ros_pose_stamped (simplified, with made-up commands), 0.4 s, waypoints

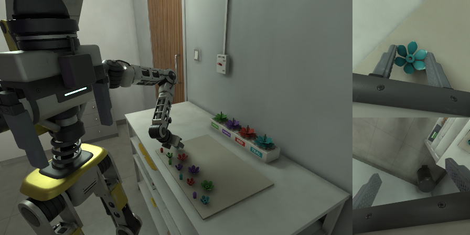R 348 -203 450, 0 0 -100, 0 100 0, 110. L 240 406 43, 14 69 -71, 98 -20 0, 49. Base. Camera 583 -373 583, -37 83 -41, 92 38 -5
right_pose: {position: {x: 0.3485, y: -0.2033, z: 0.4503}, orientation: {x: 0.000, y: 1.000, z: 0.000, w: 0.000}}
right_gripper: {position: 0.1100}
left_pose: {position: {x: 0.2401, y: 0.4064, z: 0.0425}, orientation: {x: -0.715, y: -0.586, z: -0.294, w: 0.242}}
left_gripper: {position: 0.0489}
base: {forward: 0.0000, left: 0.0000, turn_left: 0.000}

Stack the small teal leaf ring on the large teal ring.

left_pose: {position: {x: 0.3862, y: 0.4457, z: 0.0837}, orientation: {x: -0.821, y: -0.423, z: -0.340, w: 0.176}}
left_gripper: {position: 0.0440}
base: {forward: 0.0001, left: -0.0001, turn_left: 0.000}
